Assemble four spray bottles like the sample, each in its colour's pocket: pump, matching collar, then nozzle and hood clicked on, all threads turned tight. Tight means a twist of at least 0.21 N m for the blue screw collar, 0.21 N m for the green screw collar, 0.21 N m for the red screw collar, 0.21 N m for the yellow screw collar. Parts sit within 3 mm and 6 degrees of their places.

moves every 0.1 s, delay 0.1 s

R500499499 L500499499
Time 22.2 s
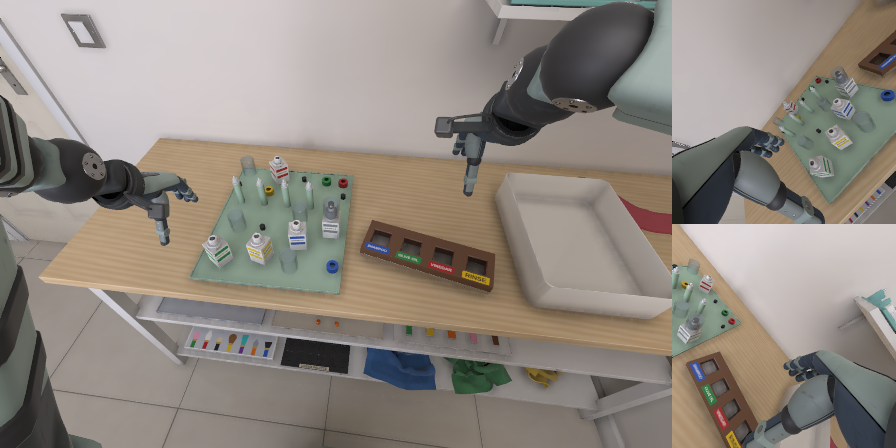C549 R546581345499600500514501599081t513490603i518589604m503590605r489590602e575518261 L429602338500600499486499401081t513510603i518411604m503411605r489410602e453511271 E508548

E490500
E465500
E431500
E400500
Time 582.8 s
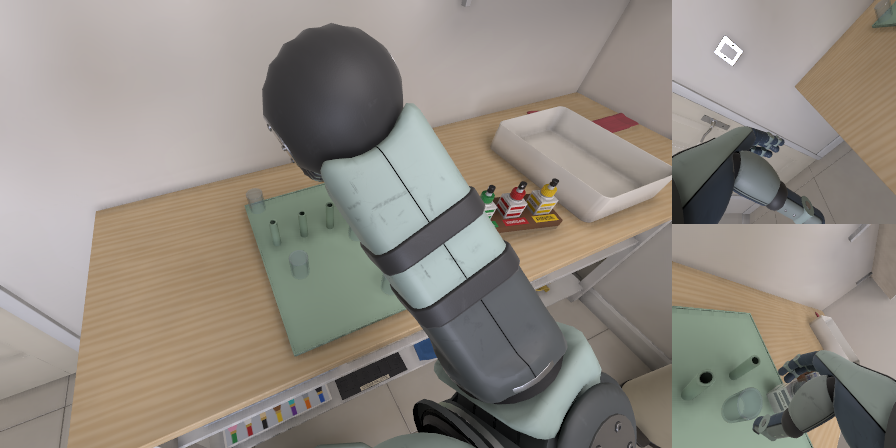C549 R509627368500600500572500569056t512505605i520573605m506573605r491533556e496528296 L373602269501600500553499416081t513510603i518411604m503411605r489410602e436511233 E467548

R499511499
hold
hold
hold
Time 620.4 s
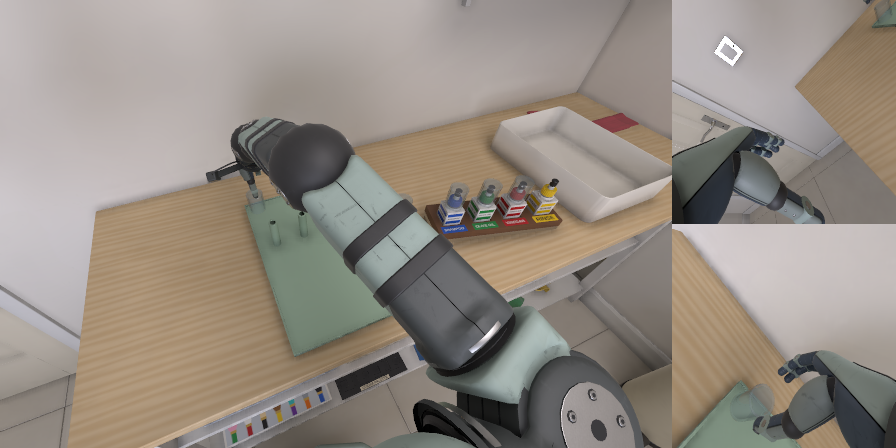C549 R445633391500600499462500592056t512505604i520573605m505574605r491534555e491555312 L373602269501600500554499416081t513510603i518411604m503411605r489410602e436511233 E467548

R501519500
R501518499
R501513499500500501500
R501507499
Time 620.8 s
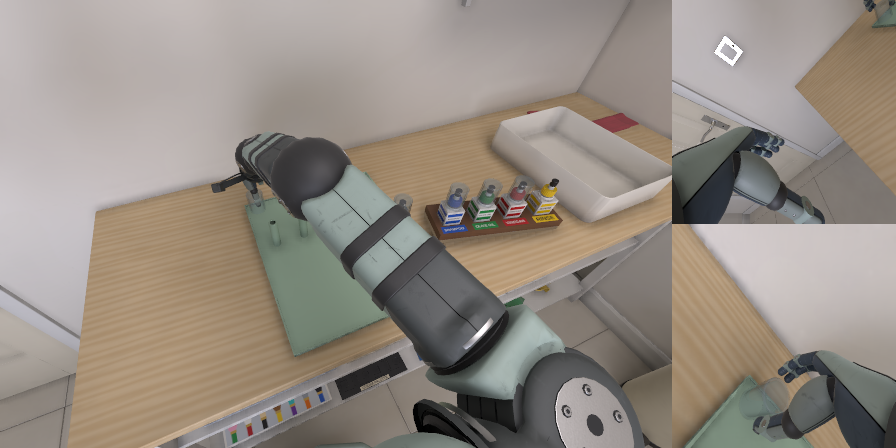C549 R445641391500600499462501592056t512505604i520573605m505574605r491534555e490560313 L373602269501600500554499416081t513510603i518411604m503411605r489410602e436511233 E467548

hold
hold
hold
Rt500504500i499496500m500497500
R502500499t500505500i499494500m500495500
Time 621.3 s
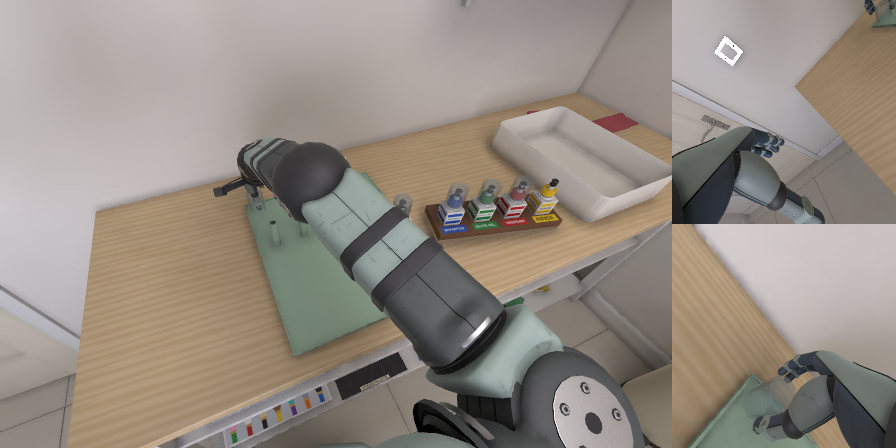C549 R445643391499600499462501592056t512505604i520573605m505574605r491534555e490561314 L373602269501600500554499416081t513510603i518411604m503411605r489410602e436511233 E467548

R502500499500501500500t500505500m500495500
Rt500505500i500495500m500495500
Rt500505500i500495500m500495500
Ri500495500m500495500
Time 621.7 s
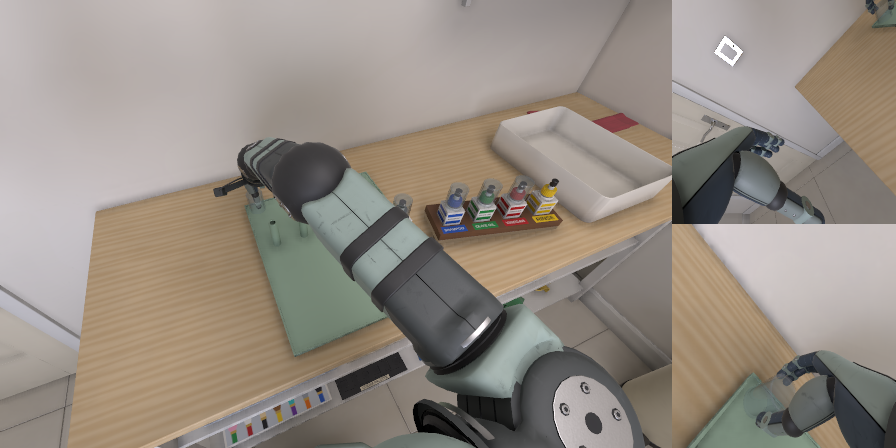C549 R445643391499600499463501593044t512510604i520566605m505568606r491534555e490561314 L373602269501600500554499416081t513510603i518411604m503411605r489410602e436511233 E467548

Rt500499500i500495500m500495500
R501499500i500495500m500494500
Ri500495500m500494500
R501497499i500501500m500494500
